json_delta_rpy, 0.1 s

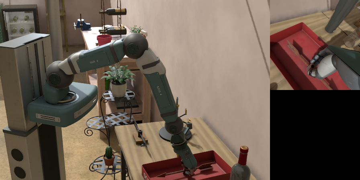R 585 117 42, -18 45 -87, 74 -53 -42, 20, tips 15 28 125, 24 63 126, 6 63 126. Base. Camera 776 -1085 897, -31 87 -38, 94 34 0

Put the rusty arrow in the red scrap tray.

{"arm": {"position": {"x": 1.1, "y": -2.2, "z": 10.0}, "grip": 0.54, "thumb": {"thumb_x": 0.0, "thumb_y": -12.1, "thumb_z": -0.1}, "index": {"index_x": -0.3, "index_y": 9.2, "index_z": -0.1}, "middle": {"middle_x": 0.0, "middle_y": 10.3, "middle_z": -0.2}}}
